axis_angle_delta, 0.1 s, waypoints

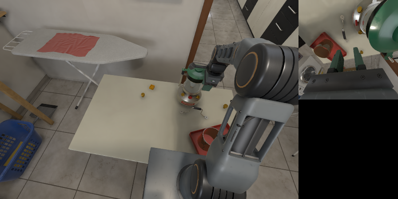R 505 -43 269, 0 1 -100, 100 -8 0, 30. Base. Camera 10 177 812, 56 8 -83, 15 -99 0

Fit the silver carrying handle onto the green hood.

position: -2.5 -0.6 -7.2; rotation: -0.62 -0.27 0.74 0.8
base: 0.0 0.0 0.0
